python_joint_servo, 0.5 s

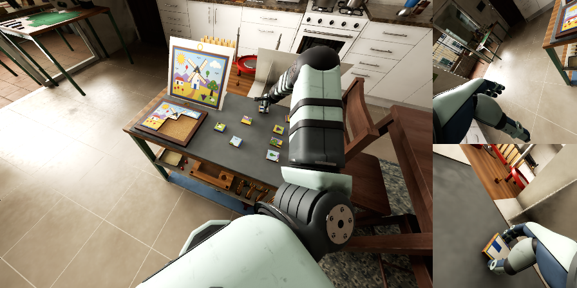R joints 126 33 -26 79 -4 -4 2, 524 -580 28, 0 1 -100, 77 -64 -1, 46, tips 13 10 105, 20 69 106, 5 69 105, -8 33 53. L joints 170 63 37 111 75 -8 -42, 453 378 261, 0 1 -100, -99 -15 0, 81, tips 13 10 103, 18 -89 104, 3 -89 105, -11 -90 102. Torso joints 633. Base. Head -30 55. Camera 116 -36 576, 49 -29 -82, -50 -87 0
right.servo_j([2.201, 0.570, -0.455, 1.371, -0.077, -0.077, 0.041])
right.gripper.move(0.046)
right.move_thumb(0.013, 0.010, 0.105)
right.move_index(0.020, 0.069, 0.106)
right.move_middle(0.005, 0.069, 0.105)
right.move_ring(-0.008, 0.033, 0.053)
left.servo_j([2.972, 1.100, 0.645, 1.943, 1.310, -0.143, -0.738])
left.gripper.move(0.081)
left.move_thumb(0.013, 0.010, 0.103)
left.move_index(0.018, -0.089, 0.104)
left.move_middle(0.003, -0.089, 0.105)
left.move_ring(-0.011, -0.090, 0.102)
torso.move(0.633)
base.move(0.000, 0.000, 0.000)
head.move(-0.525, 0.960)

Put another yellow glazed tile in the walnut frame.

right.servo_j([2.368, 0.441, -0.473, 1.588, -0.119, -0.043, -0.053])
right.gripper.move(0.031)
right.move_thumb(0.013, 0.024, 0.102)
right.move_index(0.020, 0.061, 0.104)
right.move_middle(0.005, 0.060, 0.103)
right.move_ring(-0.008, 0.033, 0.050)
